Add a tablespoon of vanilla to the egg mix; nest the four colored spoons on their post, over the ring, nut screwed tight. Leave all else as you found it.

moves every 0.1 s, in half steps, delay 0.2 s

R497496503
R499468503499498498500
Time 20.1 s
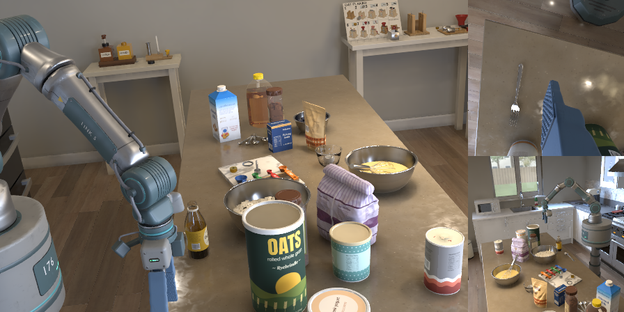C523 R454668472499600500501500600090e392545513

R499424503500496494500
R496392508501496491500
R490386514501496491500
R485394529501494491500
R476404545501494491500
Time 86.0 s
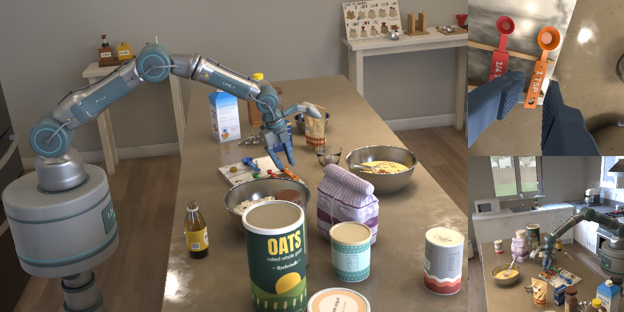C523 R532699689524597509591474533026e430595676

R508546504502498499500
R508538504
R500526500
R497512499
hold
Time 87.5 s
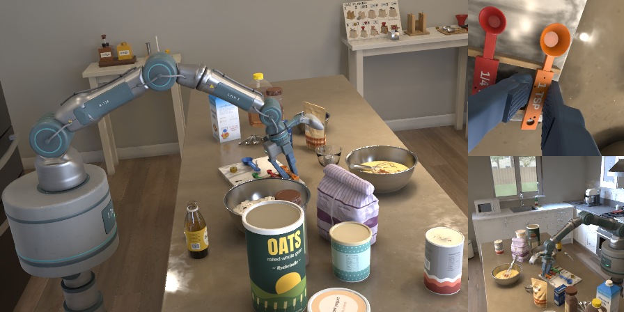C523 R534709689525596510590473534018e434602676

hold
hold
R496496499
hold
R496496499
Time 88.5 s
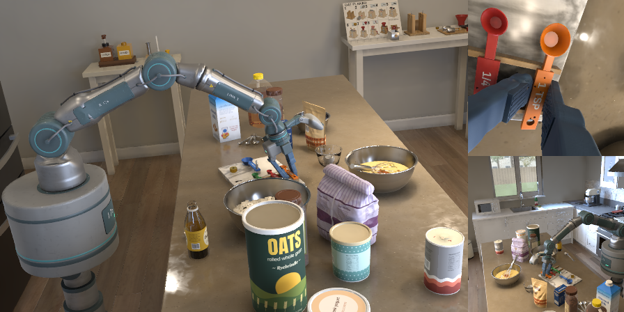C523 R534709689525596510590474534018e433602676

R466428525
R448448544
R431478557500500500500
R421494565
R419496565500500500500
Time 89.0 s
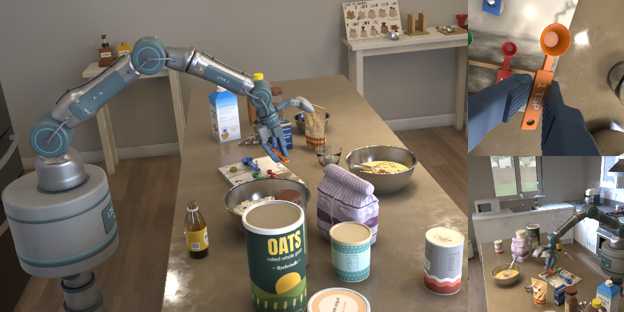C523 R526695696525596510590473533018e427589679

R419496565500500500500
R424500561502500499500
R442516546
R463530528
R483526512
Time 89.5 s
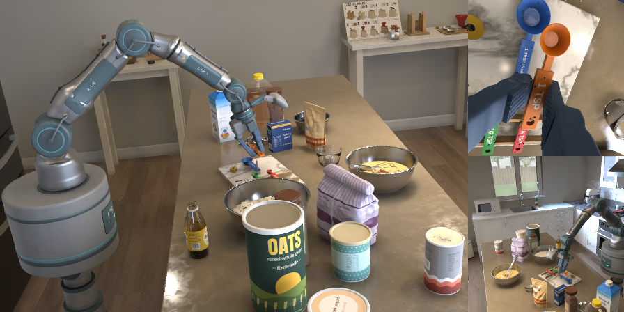C523 R506695713527596510590471533018e415576687

R492508503
hold
hold
hold
hold
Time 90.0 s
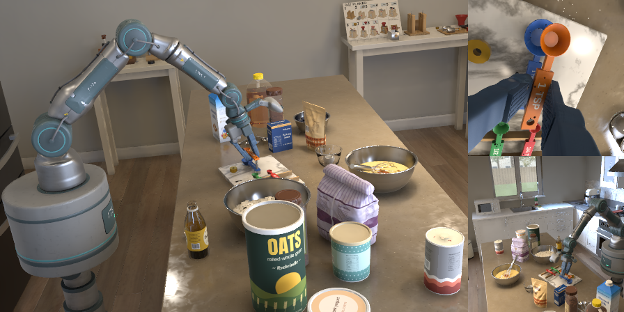C523 R503699716526596510590472533018e415576689

hold
R499498496
hold
R499496498
hold
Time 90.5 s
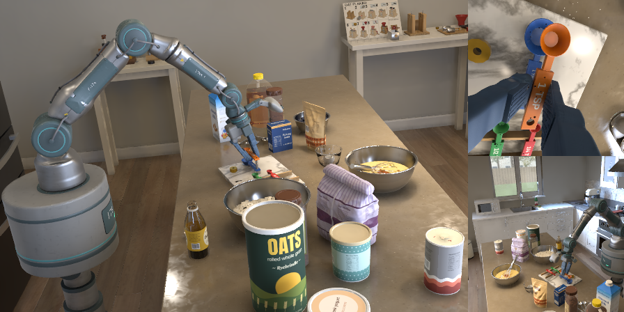C523 R503700715526596510590472533018e415576689

hold
R497500499503500497500
R497504497505498496500
R496506495503498497500
R499508496
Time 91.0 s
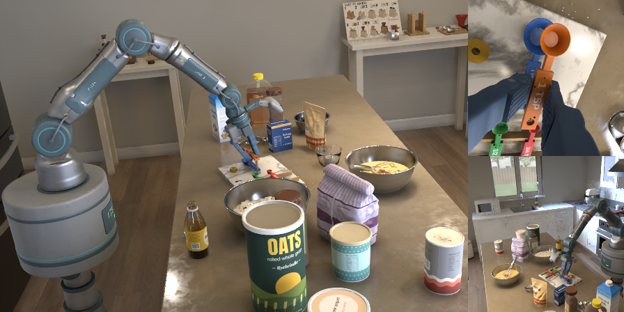C523 R503700715527595512590470533018e415576689

R497514499
R497520499
R497522499
R497520499
R497510499
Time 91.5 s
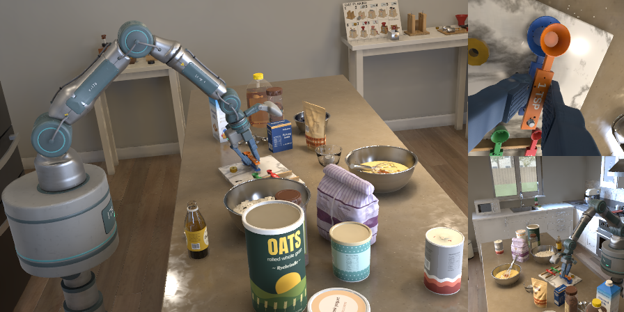C523 R503704715528595513589469533018e416578689

hold
hold
R497496499500500500510
R497498499500500500508
hold
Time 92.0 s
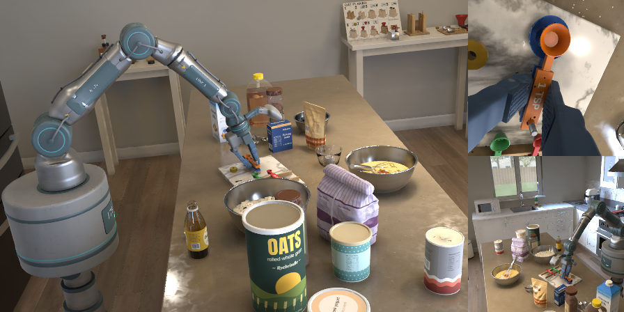C523 R503707715528595513589469533018e417579689

hold
hold
hold
R497482499
R496466495
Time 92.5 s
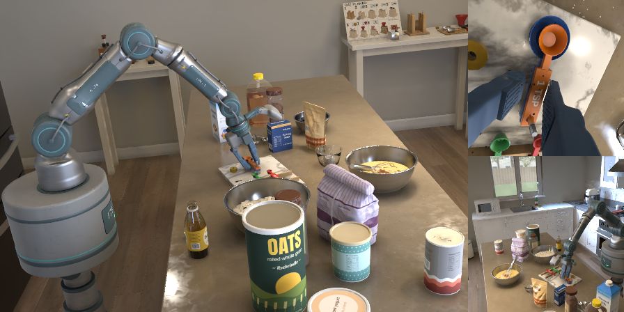C523 R503707715528595512589469533026e417579689

R497448480
R499444462
R506460434499500503500
R510488409
R512504398497502503500
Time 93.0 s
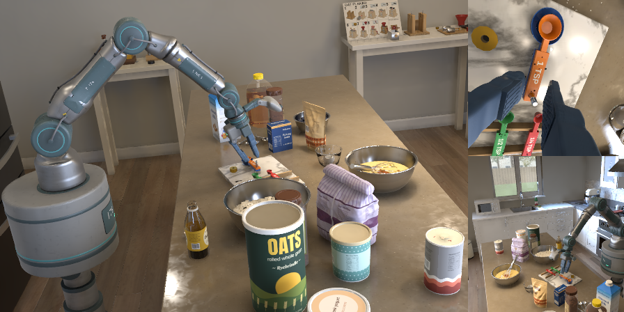C523 R503697710528595512589469533026e413574686

R512506398
R511504400496500501500
R508502406496500501500
R504500441
R501498478498500501500
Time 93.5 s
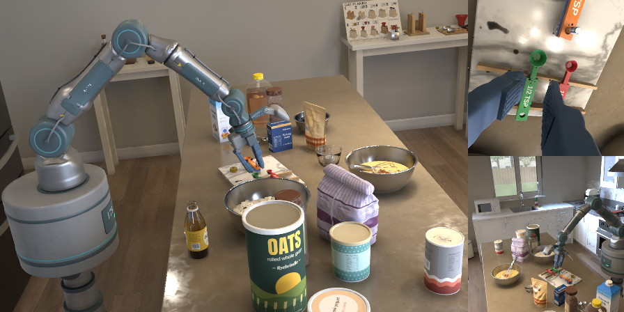C523 R506698684526596510590472534026e415574674

hold
hold
hold
hold
hold
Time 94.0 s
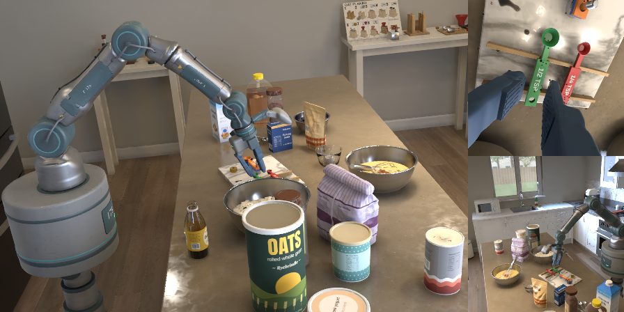C523 R507698679525596509590473534026e416575671

R496498501
hold
hold
hold
R503518503500502500500
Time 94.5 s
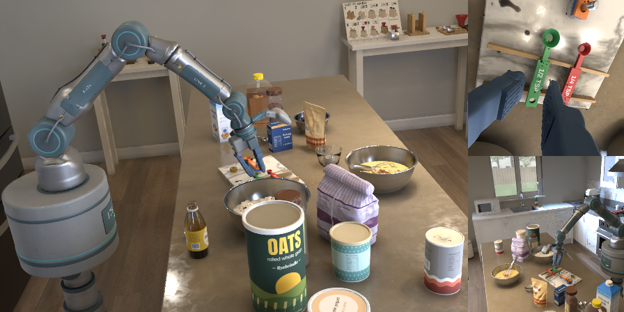C523 R506698679525596509590473534026e416575671

R510538505
R513548506
R508542505500500500500
R501528504
R498514501
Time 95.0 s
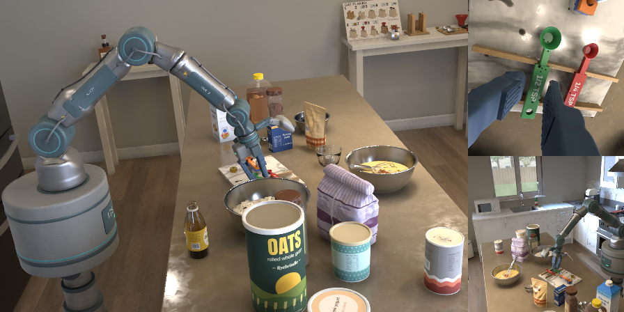C523 R509706680525596509591474533026e420580672

hold
hold
R498498501500500500488
hold
hold
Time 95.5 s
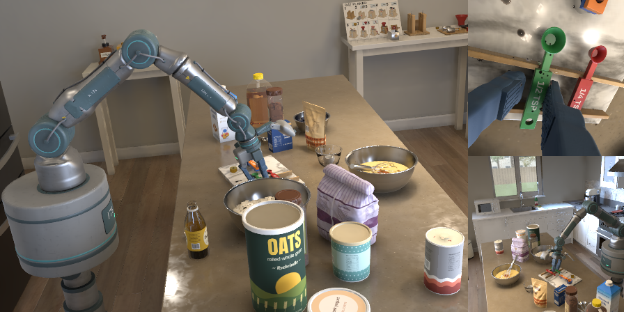C523 R509709680525596509591474533026e422582672

hold
hold
hold
R497472499
R497444503
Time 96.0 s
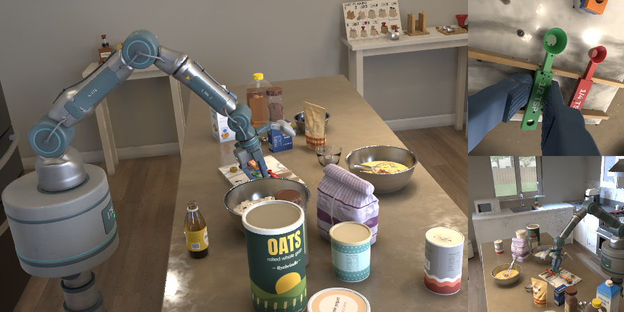C523 R509709680525596509591474533018e422583672

R492428526
R486432556
R484456585499500498500
R482482604
R481498611502500499500
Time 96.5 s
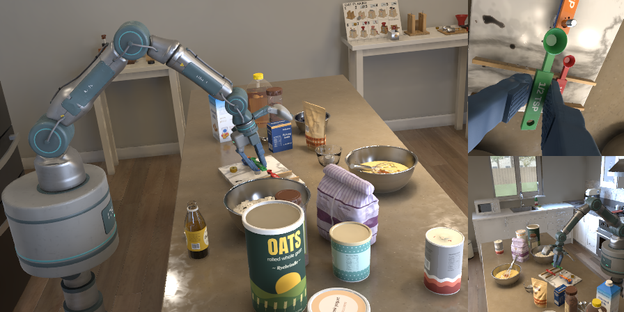C523 R508696688525596509591473533018e417576675

R479500607502500499500
R483516583
R486530556501500497500
R494526525
hold
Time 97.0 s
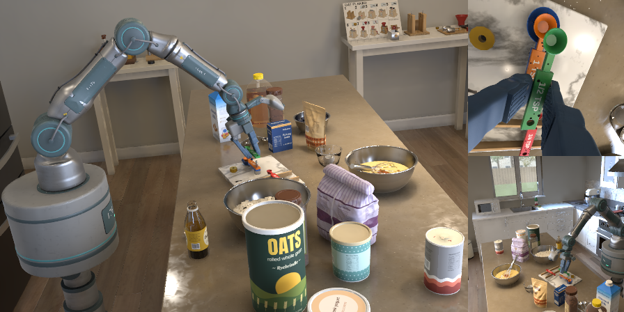C523 R503698714526596508590473533018e414575688

R497496497
hold
hold
hold
hold
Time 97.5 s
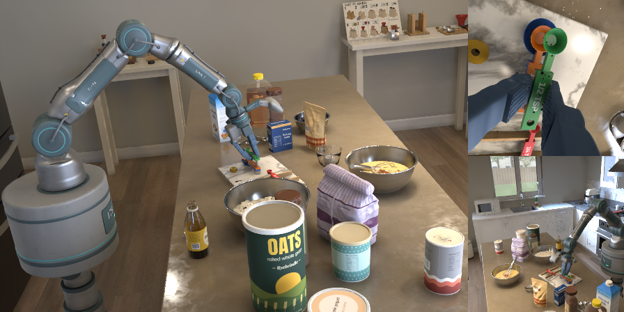C523 R503700716527596509590472533018e415577690

R499498496
hold
R499496498
hold
hold
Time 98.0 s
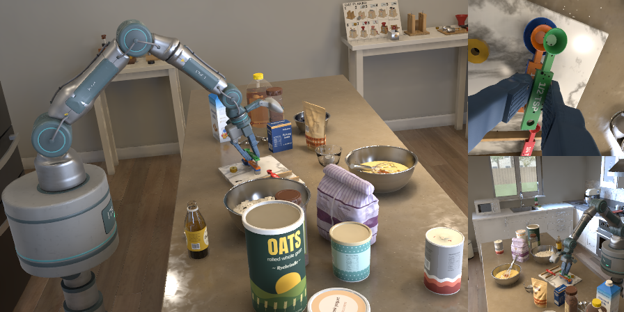C523 R503700716527596509590472533018e415577690

R497500499505498496500
R497502497508498493500
R496506495506500494500
R497508497
R497518499
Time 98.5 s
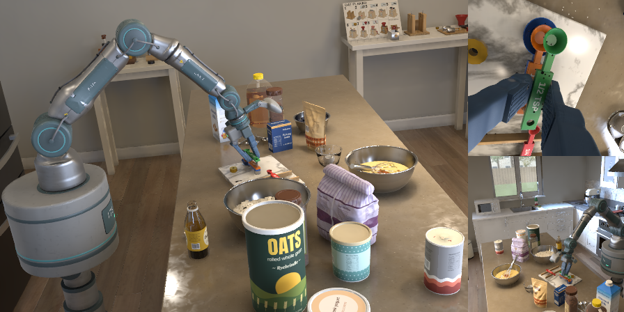C523 R503701715530595513589468532018e415576689

R497522499
R497516499
R497504499
hold
hold
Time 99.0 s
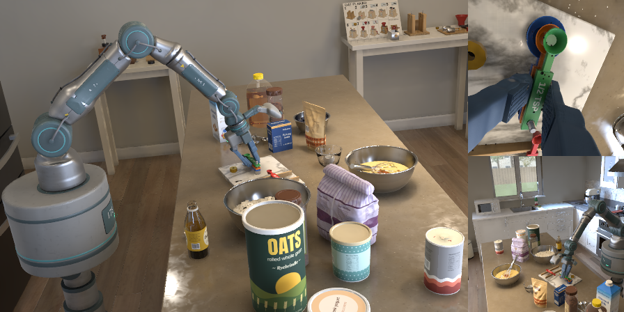C523 R503705715530594513589467532018e416578689

R497498499500500500510
R497496499500500500508
hold
R497498499
hold
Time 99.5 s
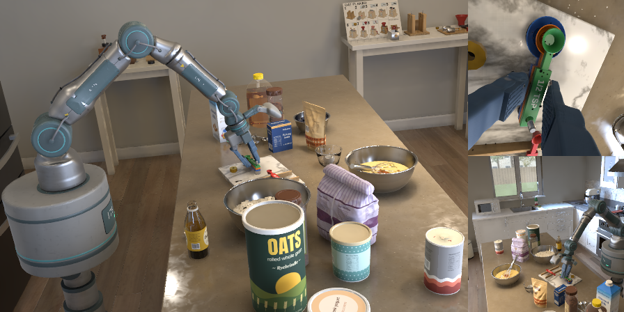C523 R503705715530594513589467532026e416578689

hold
hold
R497484497
R497468492
R503454480
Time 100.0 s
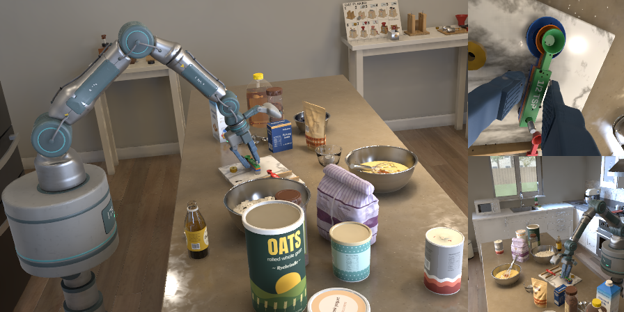C523 R503705715530595513589467532026e416578689

R512452464498500501500
R528468441497500503500
R540492422498500505500
R547506413498500505500
R547506413497500503500
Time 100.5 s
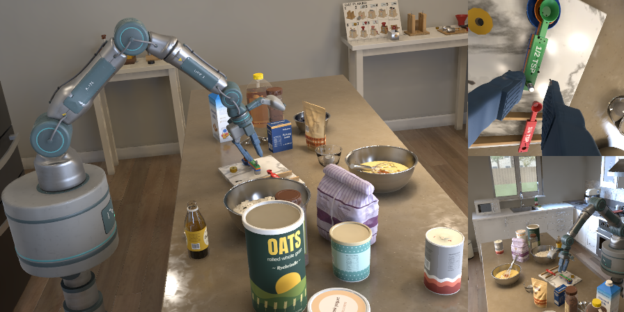C523 R507696706529595511589469533026e414575685

R543502414497500503500
R539502420497500503500
R524502449
R508500480
hold
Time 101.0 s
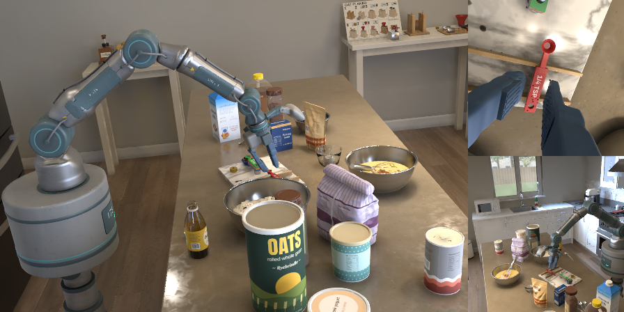C523 R519698684524596510591474533026e422583674

hold
hold
hold
R499496503
hold
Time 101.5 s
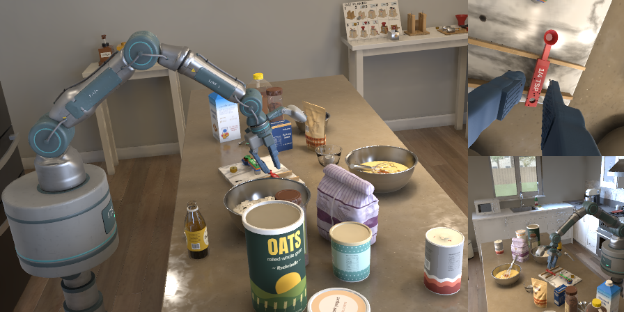C523 R519698683525596509590473533026e423584673

hold
hold
R503518501
R508538504
R508548505498500501500
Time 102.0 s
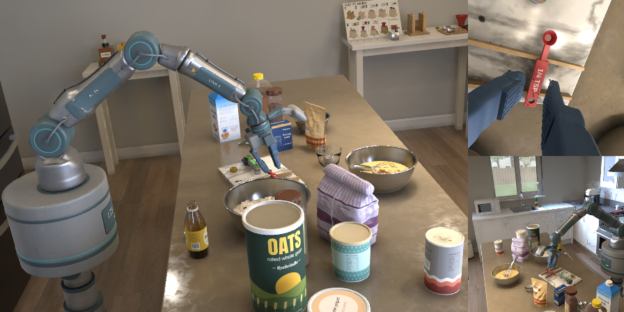C523 R520698684525596509590473533026e423584673

R506542506
R501528504
R498514501
hold
hold
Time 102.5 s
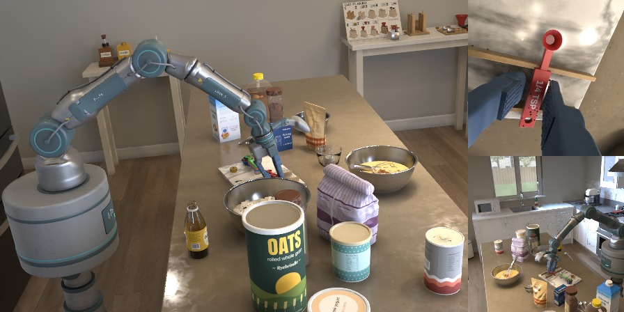C523 R522709685525597508591474534026e428591675

R497498499500500500488
hold
hold
R498496501
hold
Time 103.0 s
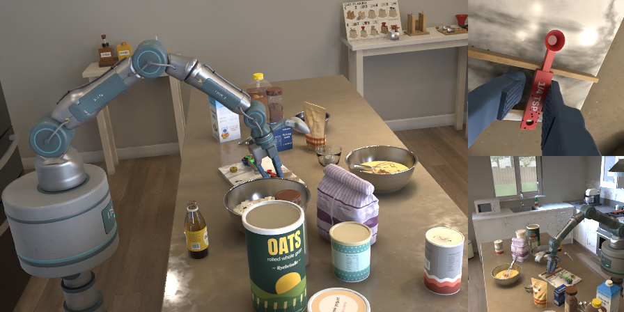C523 R522710685525597508591474534021e428591674

hold
hold
hold
R497472499
R495444504
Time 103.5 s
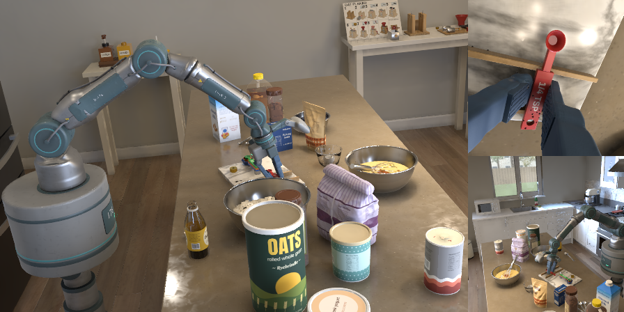C523 R522709685525597508591474534018e428591675

R483428523
R468432548
R454456574502500499500
R445482588
R441496596
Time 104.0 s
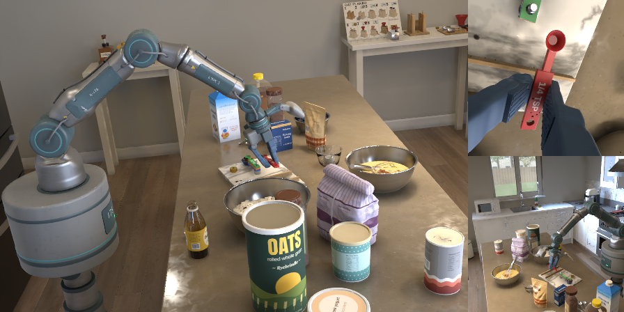C523 R517696692525596509590473533018e422583677

R442500593501500497500
R452516573
R466530548
R485526523
hold
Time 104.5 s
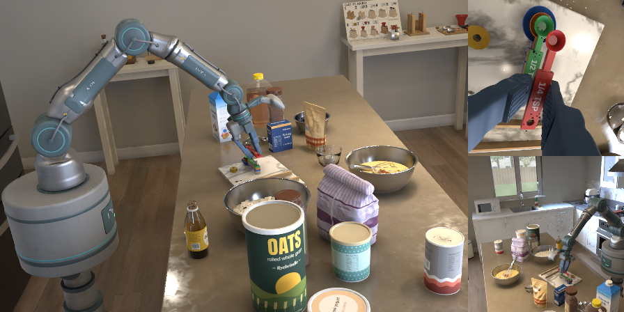C523 R504697714527596509590472533018e414576688

hold
hold
hold
hold
hold
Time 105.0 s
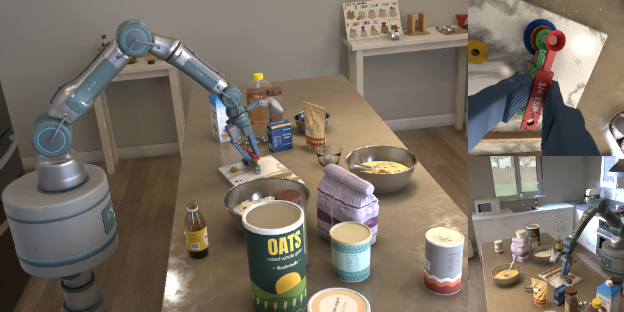C523 R503700716526596510590472533018e415577690

R499496496
hold
R497496497
hold
hold
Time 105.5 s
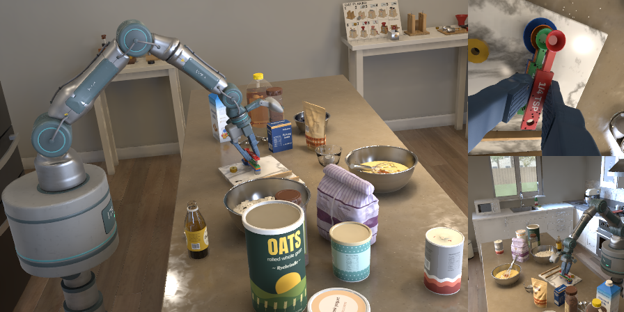C523 R503700716526596510590472533018e415577690

R497500497503500497500
R497504497505500496500
R497506497
R499506496
R497512499
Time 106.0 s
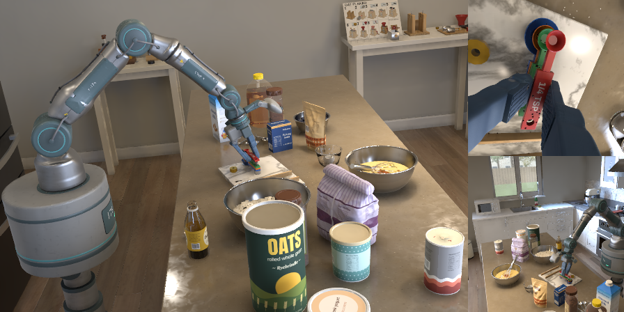C523 R503701715528595511590470533018e415576689

R497514499
R497510499
hold
hold
hold
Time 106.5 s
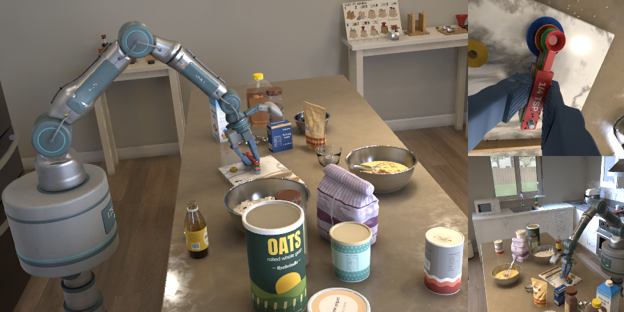C523 R503704715528595512590470532018e416578689

R497496499501500497510
R497498499502500499508
R497498499500500500500
hold
hold
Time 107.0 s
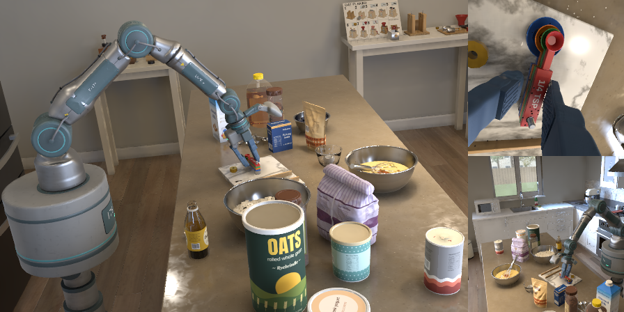C523 R503704715528595512590469532028e416578689

hold
hold
hold
R495480498
R492462496500496500500
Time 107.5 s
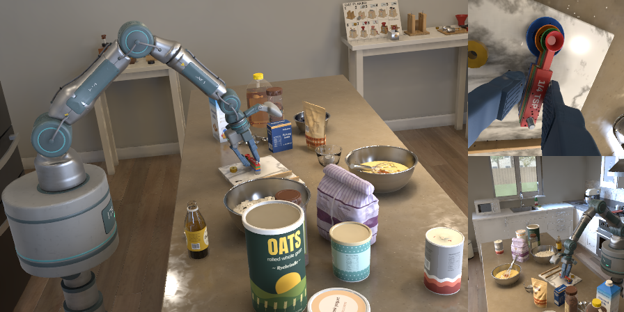C523 R503704715528595512589469532026e416578689

R486456497497478499500
R482466498493456498511
R478482499489440498500
R477494500489430498500
R472502499489426500500
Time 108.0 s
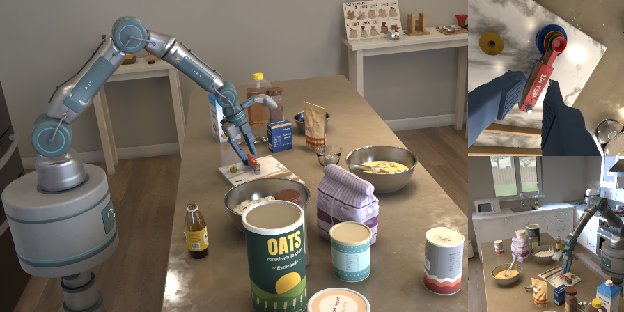C523 R500696715527595514580470552026e412573688

R473504497489426498500
R473502497487428498500
R471502498487428498500
R472502499489426498500
R471504498489426498500
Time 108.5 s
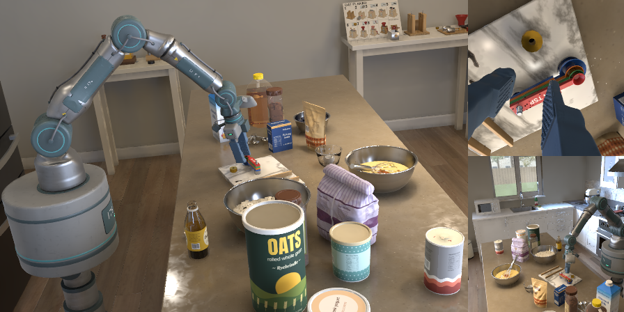C523 R493697715517597518529478593037e412573686

R473502497487426498500
R473502497487426500500
R474502499487428500500
R473502497489428498500
R473502497489426498500
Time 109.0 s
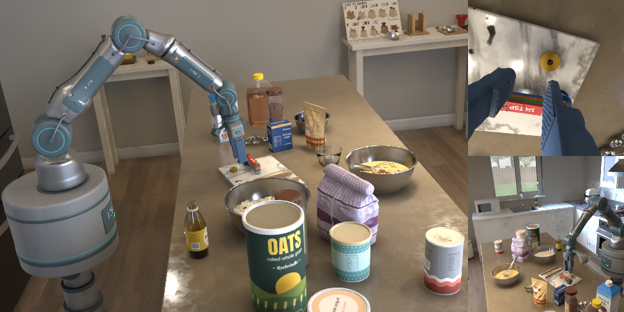C523 R487699715506599515462488592037e412573687

R473502497487426498500
R475502496487428498500
R475502496487428498500
R473502497487428498500
R475502496489432498500
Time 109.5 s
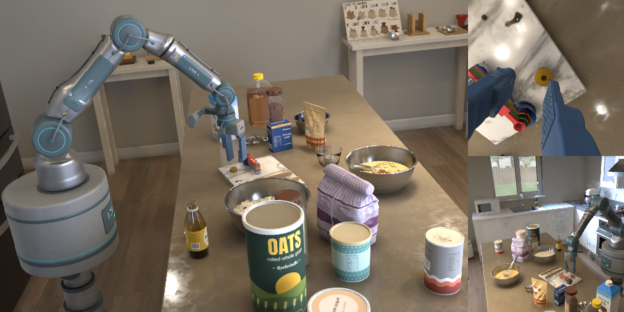C523 R480700714501600507412497548037e411573689

R483500495493458498500
hold
hold
hold
R500518500501500502500
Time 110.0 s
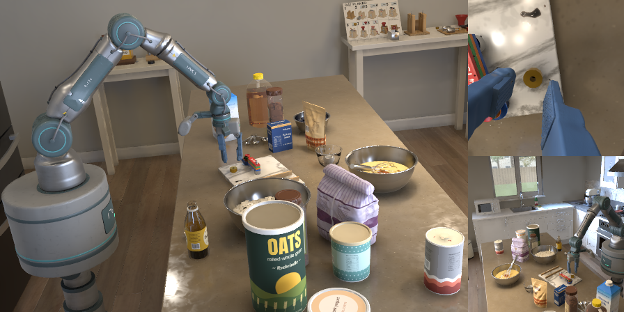C523 R477701714501600500401501511037e409571692

R502540499
R503544497
R501532497
R499520498
R502512499
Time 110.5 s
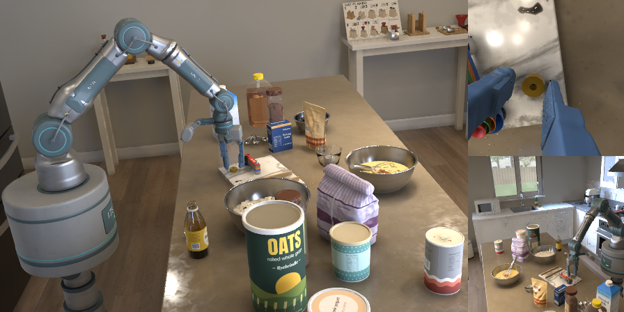C523 R478708714499600500401499511037e413576693

hold
R499500498
hold
R497498497500500500479
hold
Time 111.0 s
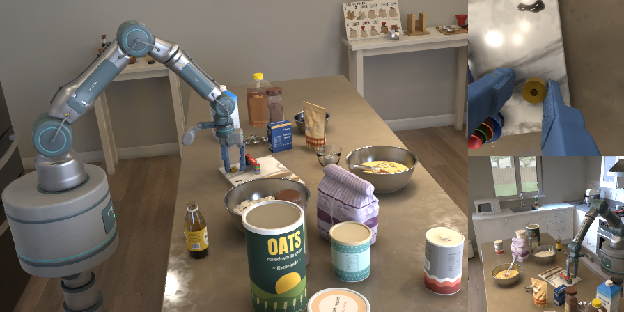C523 R478711714500600500401500511037e415578693

hold
hold
hold
hold
hold
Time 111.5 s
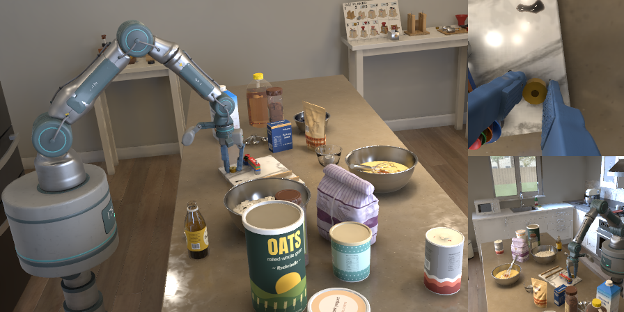C523 R478711714499600500401499511025e415578693

hold
R497474499
R499446498
R506422498
R517418494
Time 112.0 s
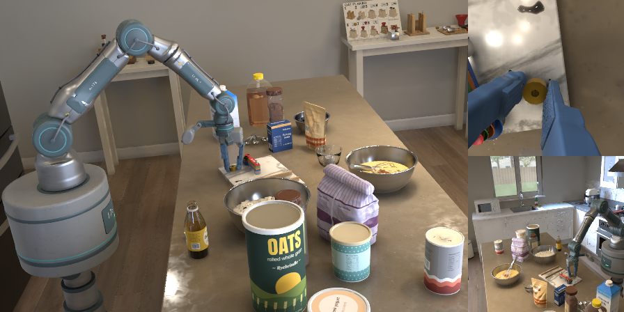C523 R478708714499600500401499511025e414577693

R545438490
R574464486
R588488483
R586500484
R557512488
